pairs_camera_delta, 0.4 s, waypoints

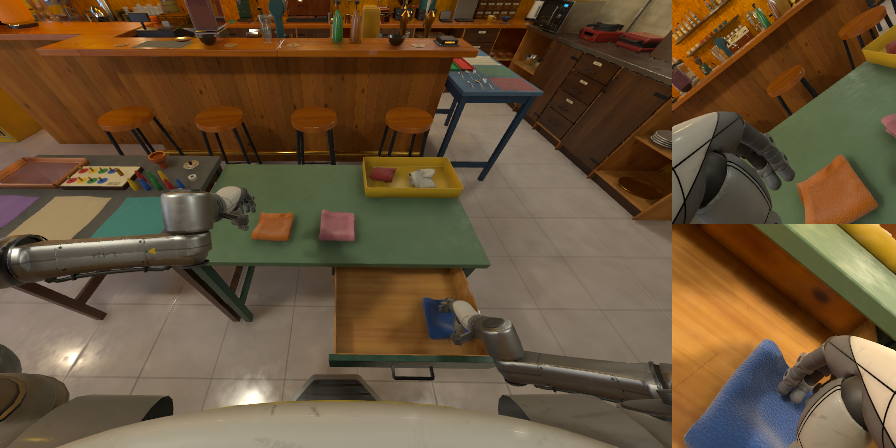R 386 340 773, 0 69 72, 1 -72 69, 71, tips 11 7 134, 25 94 136, 7 95 135, -12 95 131. L -254 -19 645, 1 49 87, -1 87 -49, 42, tips 14 -22 134, 25 -79 135, 7 -80 135, -11 -80 131. Base. Head 0 50. Camera 1515, 0 -64 -77

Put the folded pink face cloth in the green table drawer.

R: position x=-1 y=+2 z=-5 rotation rx=-3.7 ry=-0.1 rz=+0.0 grip=+10 thumb thumb_x=-1 thumb_y=-5 thumb_z=+0 index index_x=+0 index_y=+4 index_z=+0 middle middle_x=+0 middle_y=+4 middle_z=+0 ring ring_x=+0 ring_y=+4 ring_z=+0 | L: position x=+0 y=+0 z=+0 rotation rx=+0.0 ry=+0.1 rz=+0.0 grip=+1 thumb thumb_x=+0 thumb_y=+0 thumb_z=+0 index index_x=+0 index_y=-1 index_z=+0 middle middle_x=+0 middle_y=+1 middle_z=+0
